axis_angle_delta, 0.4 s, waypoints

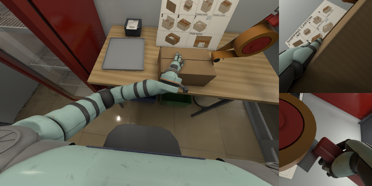R 557 -440 309, 92 -26 -29, 34 89 31, 0, tips 16 55 90, 20 49 102, 5 31 81. L 489 -146 55, 45 -13 -89, -86 23 -46, 25, tips 47 -87 62, 23 -121 80, 5 -129 83. Base. Camera 133 3 471, 44 5 -90, 9 -100 -2

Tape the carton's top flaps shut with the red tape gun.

right position: -0.1 2.5 1.0; rotation: -0.99 0.11 0.11 8.6; thumb: 1.6 1.5 -1.8; index: -0.3 -1.4 -0.7; middle: 0.2 -0.7 -1.4
left position: 0.1 0.2 -0.6; rotation: 0.83 0.55 -0.09 0.7; gripper: 2.4; thumb: -0.1 0.0 0.1; index: -0.1 0.3 0.3; middle: -0.1 0.0 0.3
base: 0.0 0.0 0.0
